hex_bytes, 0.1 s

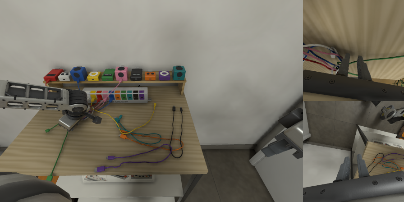R 300 310 165, -8 98 16, -90 0 -44, 19. L -347 479 368, -47 86 18, -36 0 -93, 20. Base. Head 25 42. Camera 504, 0 67 74, 100 0 0

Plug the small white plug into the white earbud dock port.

800800800800800800D427EE7C880C800800800D1F800800800800800
